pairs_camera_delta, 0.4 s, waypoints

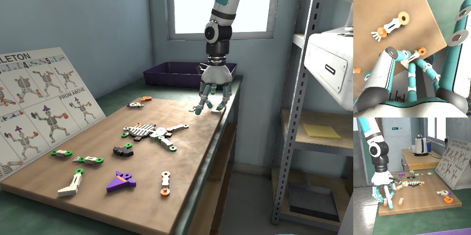R 144 -45 802, 4 92 39, 93 11 -35, 21, tips 0 -18 146, 112 -36 130, 11 15 146, -11 15 146, -110 -36 132. Base. Camera 325, -4 -92 -39

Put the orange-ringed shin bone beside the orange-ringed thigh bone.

position x=+0 y=+7 z=+2 rotation rx=+0.1 ry=-0.1 rz=+0.0 grip=-5 thumb thumb_x=+0 thumb_y=+3 thumb_z=+1 index index_x=+1 index_y=+0 index_z=-2 middle middle_x=-2 middle_y=-3 middle_z=+1 ring ring_x=+3 ring_y=-2 ring_z=+1 little little_x=-3 little_y=-1 little_z=-3 | base forward=+0 left=+0 turn_left=+0.0
